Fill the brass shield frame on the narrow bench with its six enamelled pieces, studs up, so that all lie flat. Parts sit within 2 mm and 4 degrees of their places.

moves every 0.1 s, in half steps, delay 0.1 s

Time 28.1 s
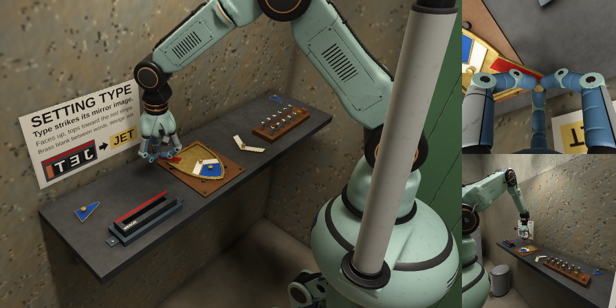C537 R467656450500600500405500531007t500488631i510505632m490506632e532539432

R532498528500586500500
R534498529501586498500
R536498530501586498500
R537500531500586500500
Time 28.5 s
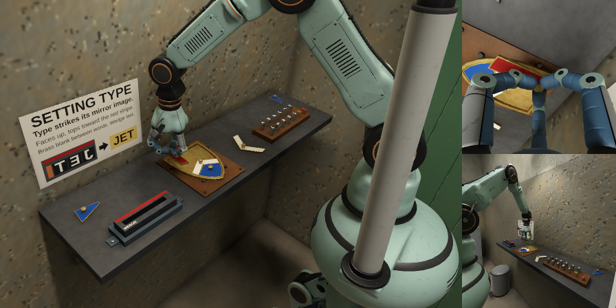C537 R474656456500600500442500581007t500488631i510505632m490506632e535536435

R539500532500586500500
R540504535503582499500
R540512535501574498500
R536526530500560500500
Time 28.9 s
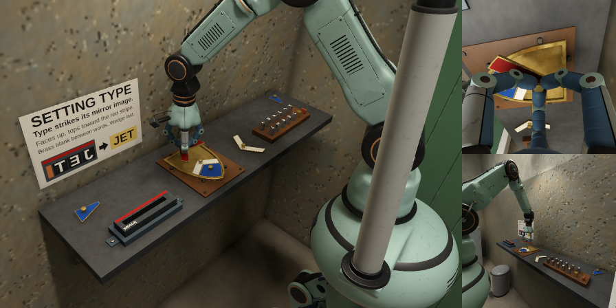C537 R481657462500600500492500600007t500488631i510505632m490506632e539534437

R530540524500544500500
R520544517501526498500
R509536508
R502522501500502500500
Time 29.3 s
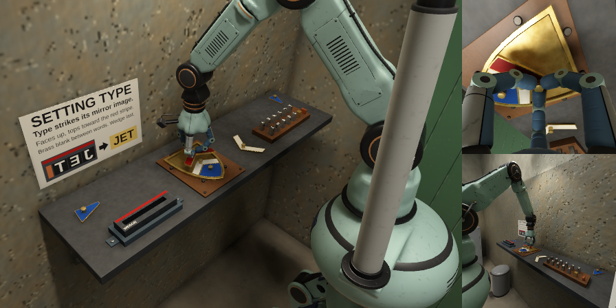C537 R487666467501600500521500598007t500488631i510505632m490506632e537538442

hold
R501500498
hold
hold
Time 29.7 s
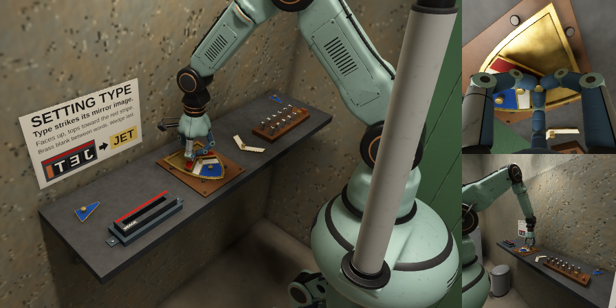C537 R487667467500600500521500598007t500488631i510505632m490506632e537538442

R500502500502500501500
R500506500
R500508500
R500508500
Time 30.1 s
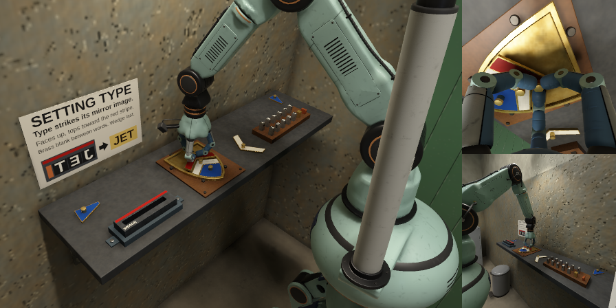C537 R487668467500600500521500598007t500488631i510505632m490506632e537538442

R501506498
R502506497
R504504498
R504502498
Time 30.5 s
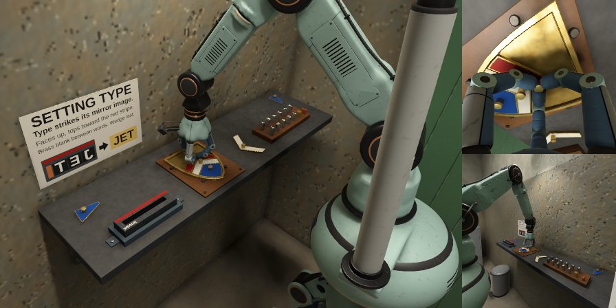C537 R487669467500600501521500598007t500489631i510505632m490506631e536539442

hold
R501500498
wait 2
R500502500t500512491i482490484m518489484
Rt500504497i493496495m507496495
Rt500499500i501500500m499500500
Rt500497500i503502500m497502500
Rt500495500i504503500m496503500
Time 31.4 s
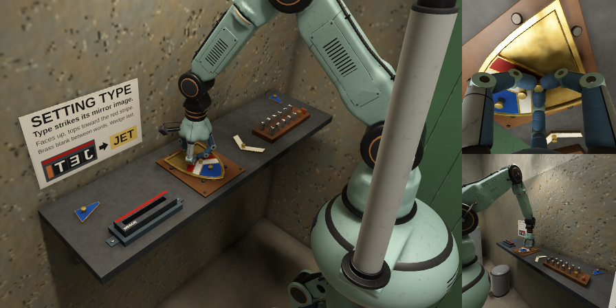C537 R488669466500600501521500598009t500487631i511505632m489506632e536539442

Rt500492500i507505500m494504500
Rt500494501i508505501m494504501
Rt500495501i507504501m494503501
R500496500m495503501
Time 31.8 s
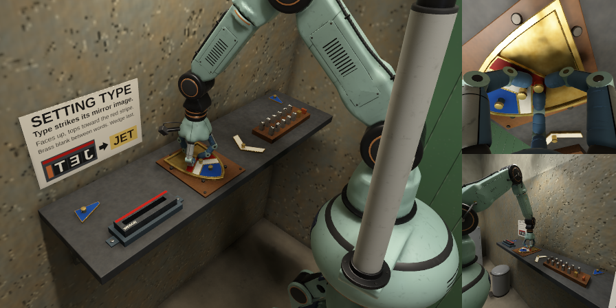C537 R488670466500600501521500598023t500480631i517510632m483510632e536539442

R502478501502500501500t500497502i500500501
R506456506502496501500t500500501i498499500m500500501
R523438532502482501500t500502500m502499500
R543436565502466501500m503498500
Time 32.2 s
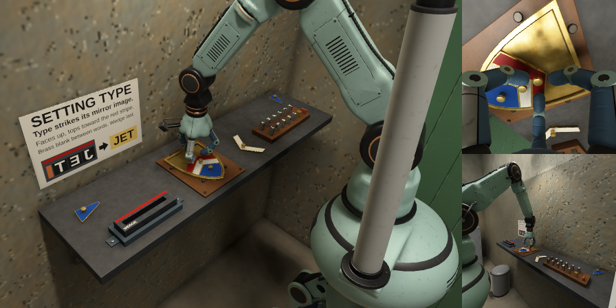C537 R489663467499600501518499598028t500478633i518511633m480512633e542534441

R561460591502446501500
R571486604502428501500
R570500606503418499500
R568500602505412499500
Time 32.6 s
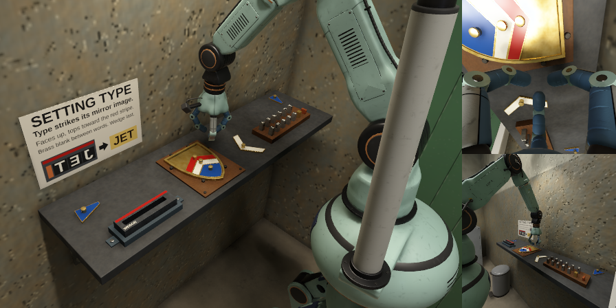C537 R500656484497600502482498598024t500480632i518510632m482510632e549531446

R564500597505410499500
R562500592505410499500
R560502588505410499500
R558500587505408499500
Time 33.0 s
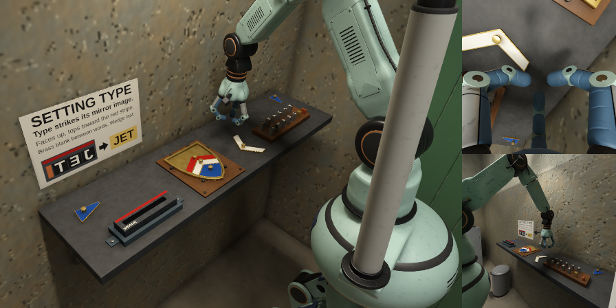C537 R515656505496600503426495567024t500480632i518510632m483510632e555532455

R555500588508408498500
R555500588508408498500
R556502586508408498500
R555502588508410498500
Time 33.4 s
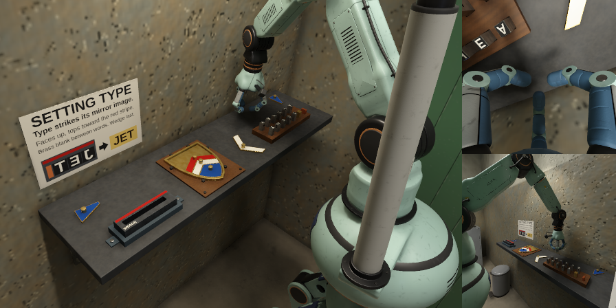C537 R527656524494600504400494505024t500480632i518510632m483510632e561536464

R559500590509410496500
R560500592509410496500
R563500599509410496500
R566502605509412496500
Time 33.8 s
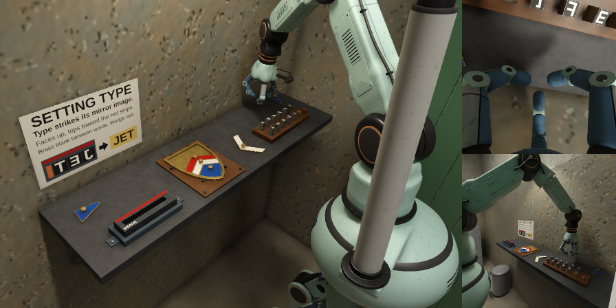C537 R540656544493600506419498441024t500480632i518510632m483510632e566542474

R568504606509420496500
R564510602508430498500
R551526583507448500500
R537544561505468499500
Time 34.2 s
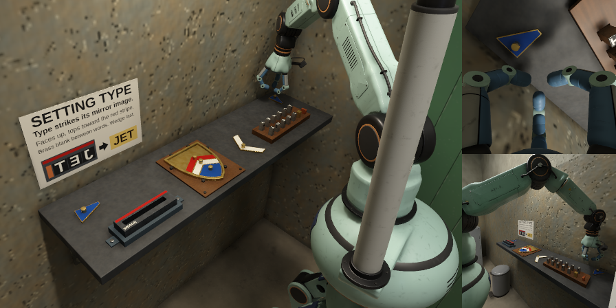C537 R556657569491599507471504404024t500480632i518510632m483510632e575558489

R518546533505484499500
R506538513
R502518501
R500506500
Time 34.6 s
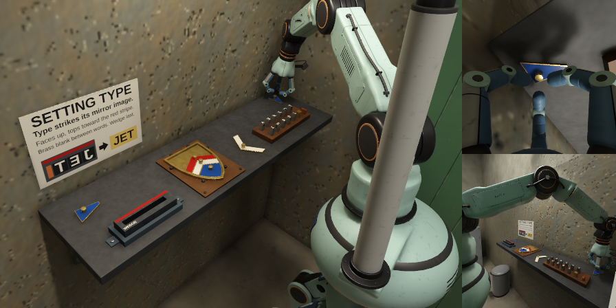C537 R560666575491599508482506402024t500480632i518510632m483510632e577565493

hold
hold
R497508498
R494516499
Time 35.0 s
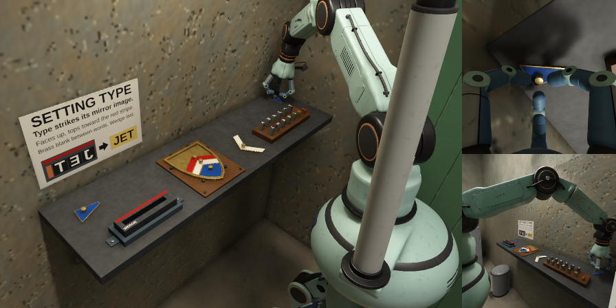C537 R560666575491599509481507402024t500480632i518510632m483510632e576566493

R496520500
R500518500
R500514500
R500510500
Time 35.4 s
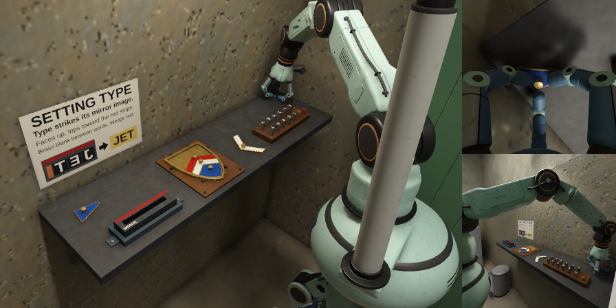C537 R559670575491599508481507402024t500480632i518510632m483510632e576567494

R500504500500498500500
R500504500i500500501
hold
hold
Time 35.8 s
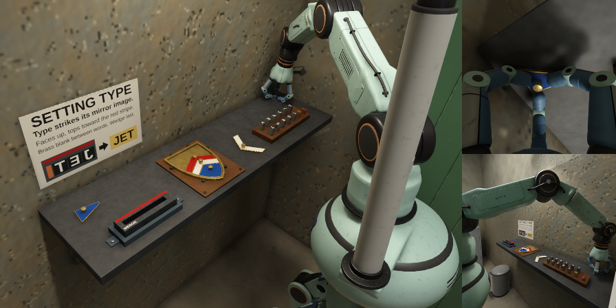C537 R559671575491599508482507402023t500480632i517510631m483510632e576568494

Rt500504500i497498501m504498500
Rt500505500
Ri497498501m504498500
Rt500504500i497498501m504498500
Rt500504500i497498501m504498500
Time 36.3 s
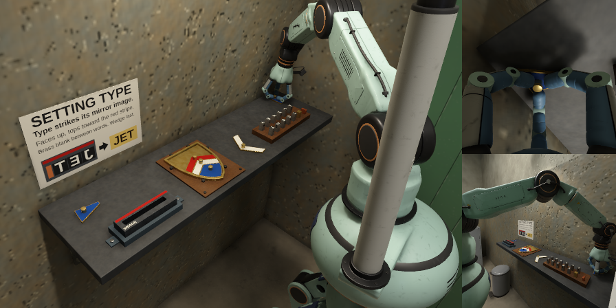C537 R559671575491599508482507402015t500485632i513508631m486508632e576568494

Rt500504500i497498501m504497500
Rt500498500i497498501m500500499
Ri499499501m499500500
Rt500508495i492496494m510494492
Rt500516489i484491485m519489484
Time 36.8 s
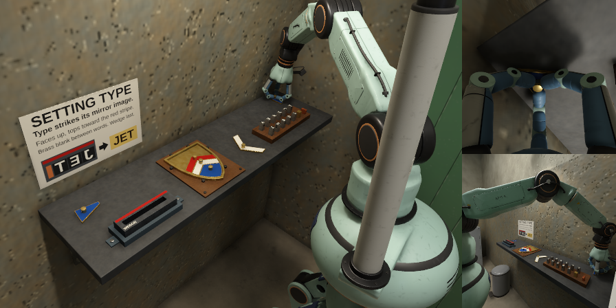C537 R559671575491599508482507402011t500485633i510505632m487507633e576568494

Rt500518488i481489482m522488481
Rt500513491i485491486m518490485
Ri485491487m518490486
hold
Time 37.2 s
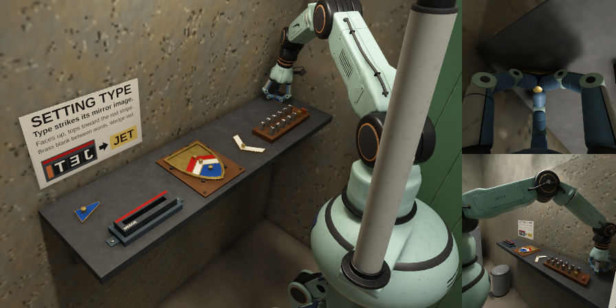C537 R559671575491599508482507402007t500488632i509505631m489506632e576568494

hold
R498480499
R496456495500502500500
R485432475498508499500
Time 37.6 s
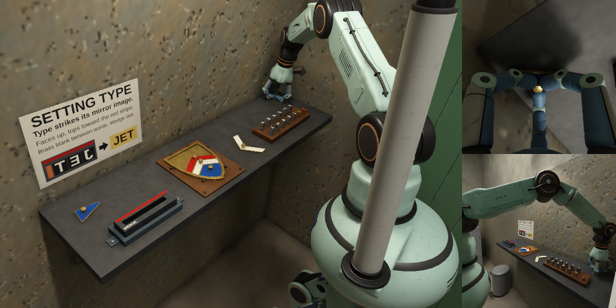C537 R559670575491599508482506402007t500488632i509505631m490507632e576567494

R469424450497514498500t500513491i483490485m518489485
R450444422496524500500t500515489i481489482m520488482
R438478404495534501500t500517487i479488479m522487479
R431494395493542500500i478488478m523487478
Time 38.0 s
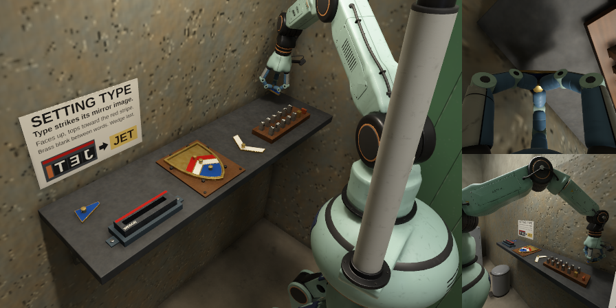C537 R551656562492599507468504405007t500488632i509505631m490507632e571550482

R430498394494548499500
R431498395494552499500
R428498393493554500500
R428498398493556500500
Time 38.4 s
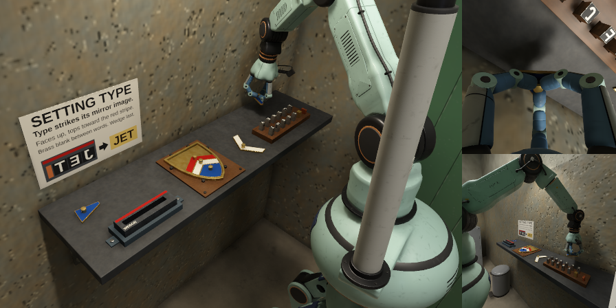C537 R536656539495600506436501423007t500488632i509505631m490507632e563540470

R427500399493558500500
R425500398496560500500
R425498398496560500500
R425498398496558500500
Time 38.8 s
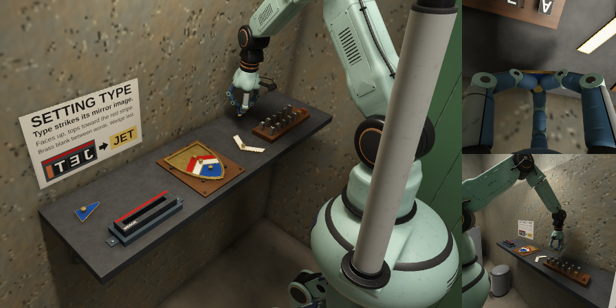C537 R521656520496600504412499452007t500488632i509505631m490507632e557536462

R421500401496556500500
R421500401494552499500
R424500405496548500500
R427502414496540500500
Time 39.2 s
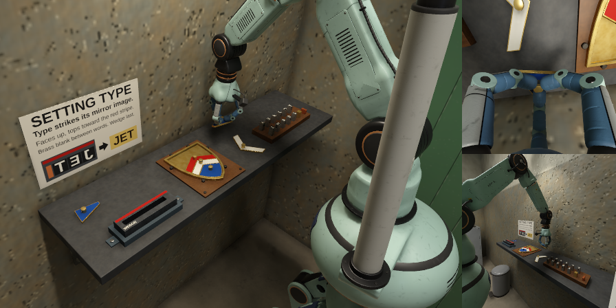C537 R505656498499600502400499491007t500488632i509505631m490507632e550534452

R436508423496530500500
R449522440498520499500
R465534461498512499500
R483534481497506501500
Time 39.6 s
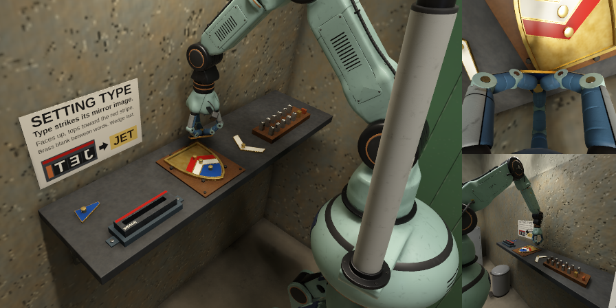C537 R491658482500600501401500514007t500489632i509505631m490507632e543535446

R496528495
R500514500
hold
R500500500
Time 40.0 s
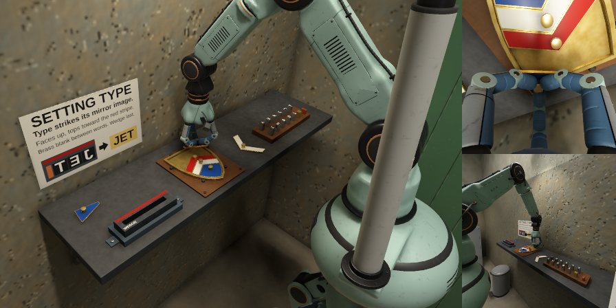C537 R488664479500600500401500517007t500489632i509505631m490507632e539539447

hold
hold
R500506500500502500500
R499512502500504500500
R499514502500504500500
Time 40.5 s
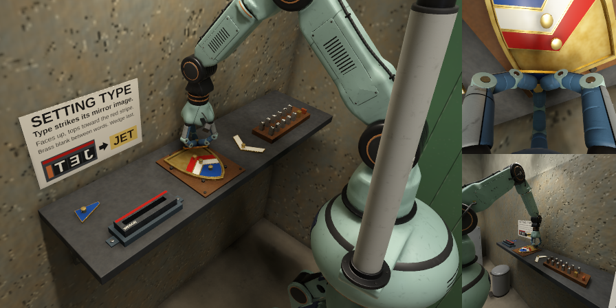C537 R488665479500600500402500518007t500489632i509505631m490507632e539539447

R499512502500504500500
R499508502
R500506500
R500504500
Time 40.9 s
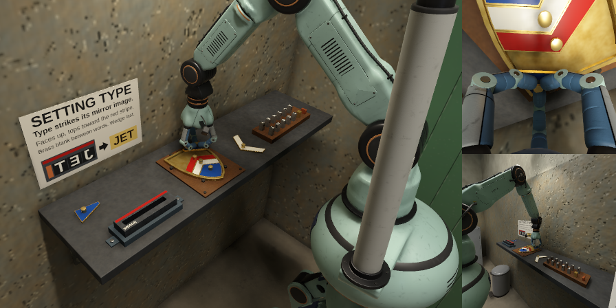C537 R488668480500600500402500520007t500489632i509505631m490507632e537541448

R500506500i478488477m524488478
R500506500
R502506501
R502504501
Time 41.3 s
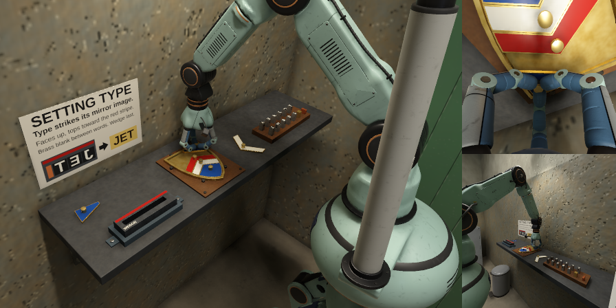C537 R488669480500600500402500520007t500489632i509506631m490507632e537542448

R501502503
R499502502
R499502502
hold
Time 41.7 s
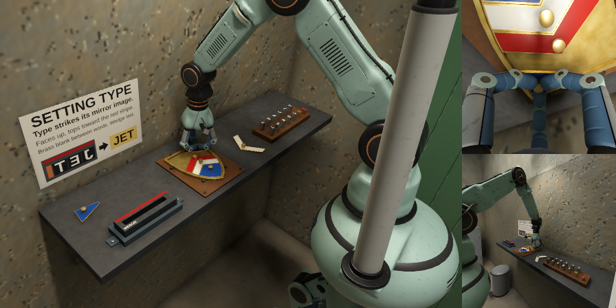C537 R488669480500600500402500520007t500489632i509506631m490507632e537542449

hold
Rt500509494i487493489m514493490
Rt500499500i499500500m501500500
Rt500498500i502501500m498501500
Rt500496500i504502500m496502500
